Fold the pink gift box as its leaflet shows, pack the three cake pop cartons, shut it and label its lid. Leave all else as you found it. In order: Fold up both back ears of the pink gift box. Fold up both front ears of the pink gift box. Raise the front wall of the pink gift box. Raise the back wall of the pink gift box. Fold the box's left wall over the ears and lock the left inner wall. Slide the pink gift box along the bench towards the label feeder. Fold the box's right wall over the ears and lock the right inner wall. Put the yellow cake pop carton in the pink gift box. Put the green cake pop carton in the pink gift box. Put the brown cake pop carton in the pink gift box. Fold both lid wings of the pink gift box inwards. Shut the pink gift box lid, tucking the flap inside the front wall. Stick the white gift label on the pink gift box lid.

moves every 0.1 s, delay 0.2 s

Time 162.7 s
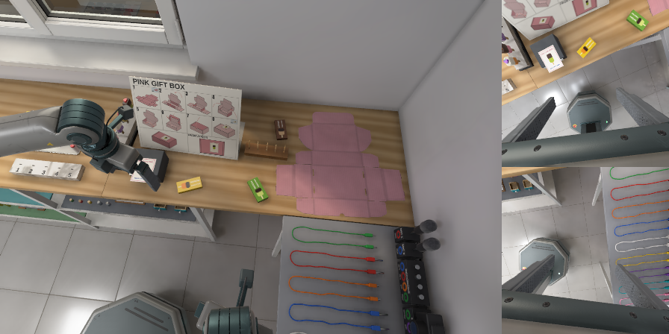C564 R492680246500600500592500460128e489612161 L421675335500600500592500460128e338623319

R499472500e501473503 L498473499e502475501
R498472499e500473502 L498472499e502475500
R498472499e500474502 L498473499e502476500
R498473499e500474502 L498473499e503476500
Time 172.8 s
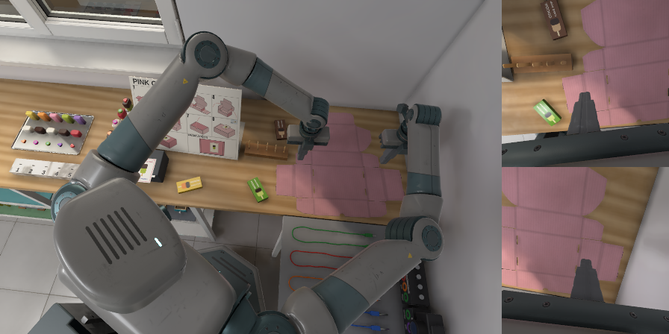C564 R623728371500600500600500493000e596669289 L548728376500600500600500493000e471619385

B505497499
hold
hold
hold
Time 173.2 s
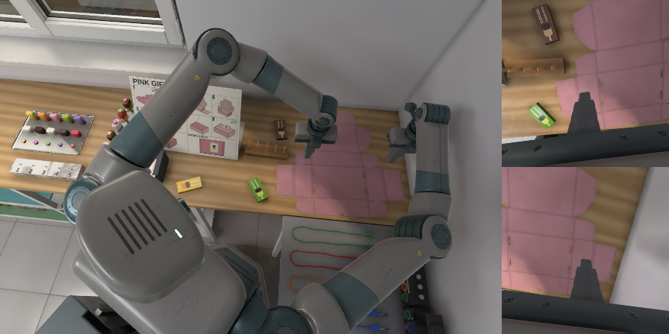C564 R628728371500600500600500492000e602669290 L553728377500600500600500492000e478619387

hold
hold
hold
hold
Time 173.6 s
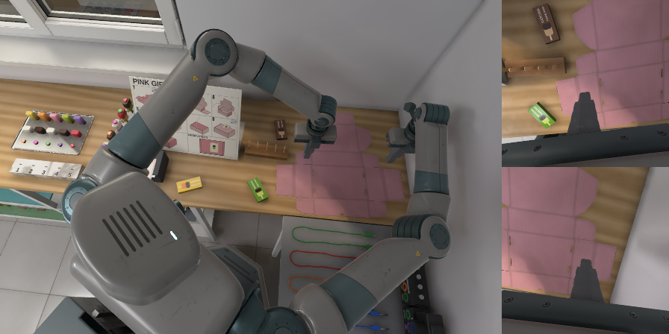C564 R627728371500600500600500492000e602669290 L552728377500600500600500492000e478619387

hold
R505514508504500500500 L493515509e496520510
R512531517508500500500 L488532518e492535517
R516544523510499500500 L483545525500499500500
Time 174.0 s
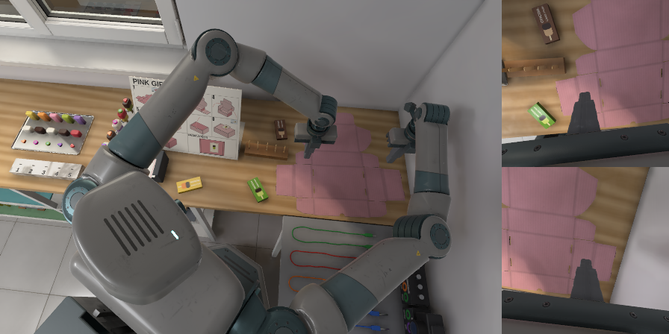C564 R627728371500600500600500492000e602669290 L552728377500600500600500492000e478619387

R518546526512499499500 L482548528e487546520
R518545525512499499500 L482548527e485549519
R517545523512500498500 L482547524e488546515
R512541515509500498500 L487543517
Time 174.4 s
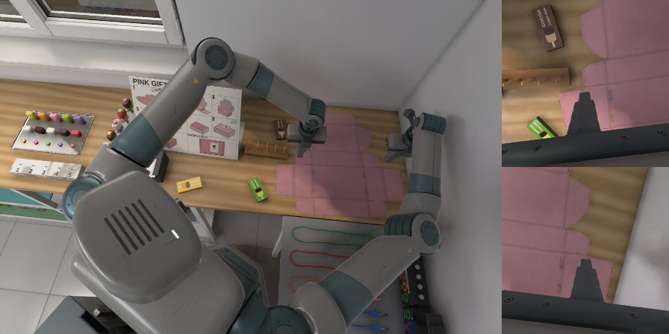C564 R634742379500599511600501493000e599675292 L548743386500600500600500493000e475630393

R506537508 L493537509
R502528502 L497529502
R499520499 L499520500e501523500
R498510499 L499511500
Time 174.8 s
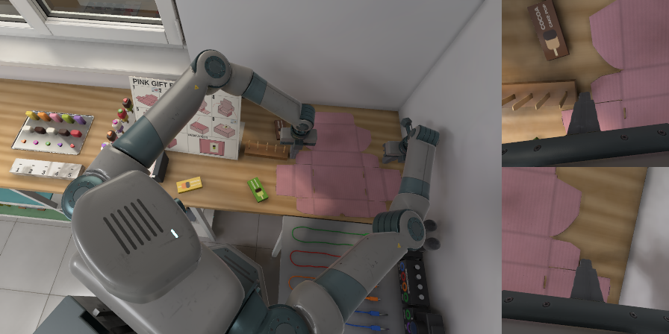C564 R638757384501598520600500493000e595681296 L544757392500600500600500493000e472644397

hold
R498500499500500500500
hold
hold
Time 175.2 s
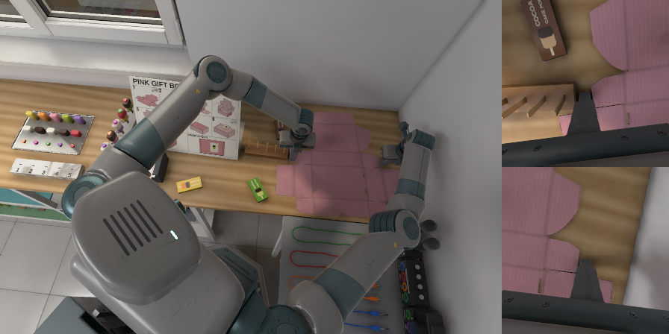C564 R638760384502598521600499493000e593683297 L544761392500600500600500493000e472649397

hold
R498499500 L498500500
L499499500
R497499501 L499499500500499500500
R496500501 L500500500
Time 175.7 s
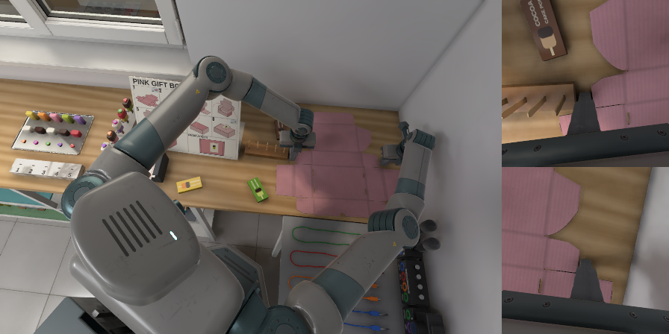C564 R638761384502598521600500493000e593683298 L544761392500600500600500493000e472649397

R493500501 L503500500
R490500501 L506500500
R489500500 L507500500
R491499500 L507500499
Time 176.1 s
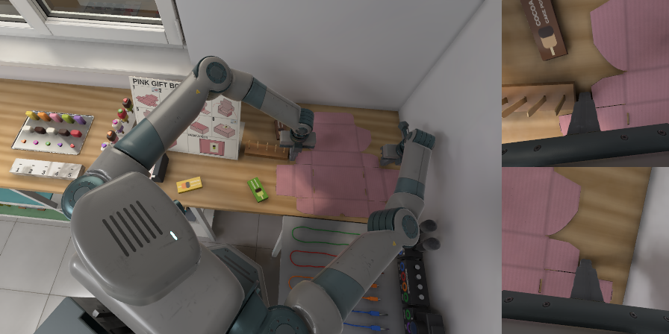C564 R638761384502598520600500493000e593683298 L545761392500600500600500494000e472649397

R492497499 L505497499
R492493500 L506493499
R491485501 L507486499
R488478501 L508478499
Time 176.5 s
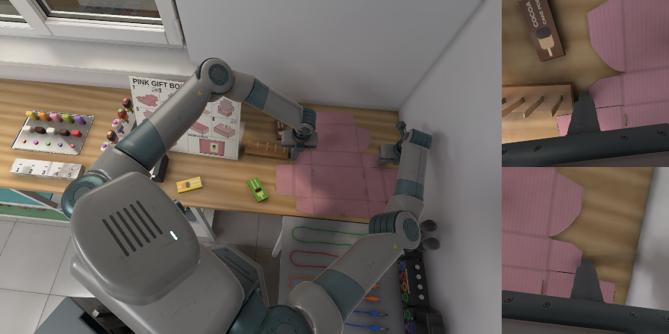C564 R636760384503598520600499493000e593684296 L546761392498600500600502494000e473650396

R484474501 L511473498
R484476500 L512474498
R496490500 L500488498e498492501
R511506500 L487505499
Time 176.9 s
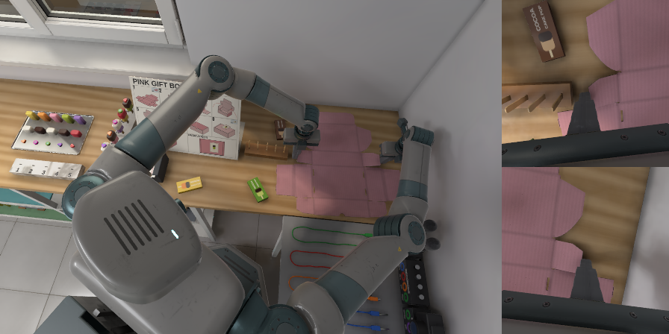C564 R636755384504598521600498493000e596682293 L547756392498600500600502494000e474647396

R515519500 L482519500
R510522499 L487524501
R499517498 L496518500
R494508498 L503509499
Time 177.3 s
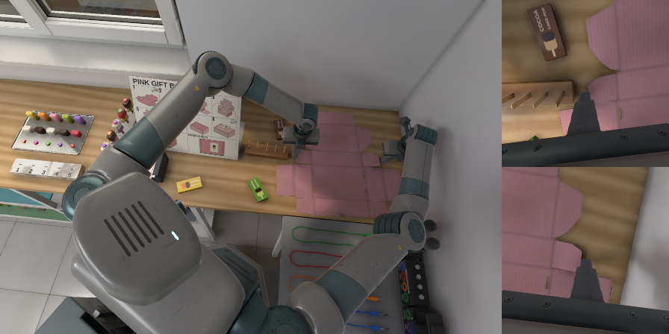C564 R637755385502598520600500493000e594681296 L545755392500600500600500494000e472645397

R490500498 L508500498
R489495499 L509495498
R488489498 L509489499
R487483500 L510482500
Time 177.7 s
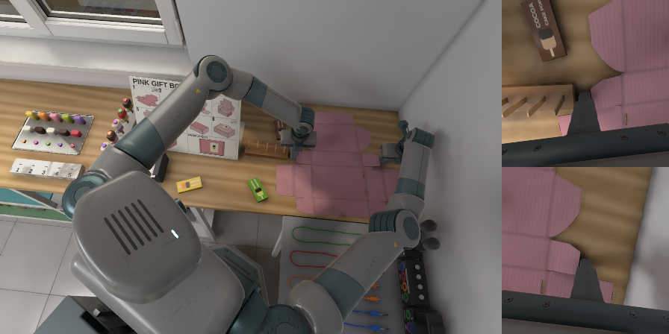C564 R637759385502598521600500493000e593683297 L545760392500600500600500494000e472648397

R482478501e506492495 L514477499
R477476501e506493495 L519475499500500498500
R471478501500499503500 L525477498500500497500
R467483501500499506500 L530482498500500494500
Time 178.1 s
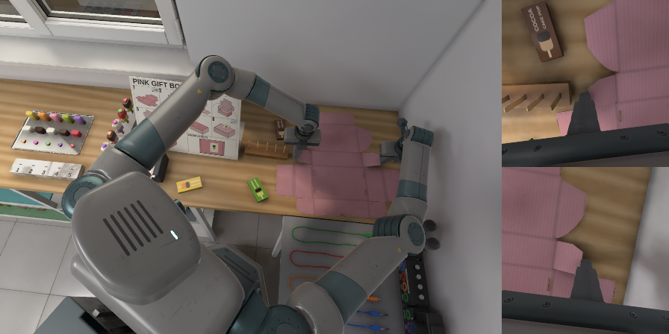C564 R635754384503598521600498493000e596683293 L548755392499600500600501494000e474647396

R463491502500498511500 L535489498500500490500e508503494
R462495502500497515500 L536495499500500486500e502504498
R461500501501496517500 L535499499500500483500
R462505500501496517500 L533505498499500482500
